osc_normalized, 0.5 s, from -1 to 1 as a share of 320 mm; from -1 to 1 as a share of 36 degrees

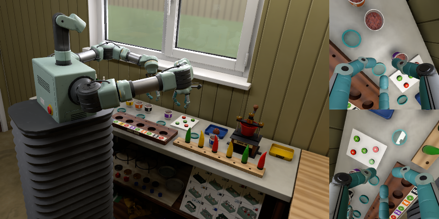R 640 -143 196, 23 8 -97, -94 -26 -24, 34, tips 0 -25 147, 22 12 147, -22 12 147. L 627 94 155, 25 6 -97, 93 26 26, 34, tips 0 25 147, 22 -12 147, -21 -13 146. Base. Camera -393 -1130 809, 61 67 -42, 76 -64 7

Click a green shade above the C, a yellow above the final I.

[0.000, 0.000, 0.000, 0.000, 0.000, 0.000, 0.52, 0.000, 0.000, 0.000, 0.000, 0.000, 0.000, 0.000, 0.000, 0.000, 0.000, 0.000, 0.000, 0.000, 0.000, 0.000, 0.52, 0.000, 0.000, 0.000, 0.000, 0.000, 0.000, 0.000, 0.000, 0.000, 0.012, -0.390, -0.143]
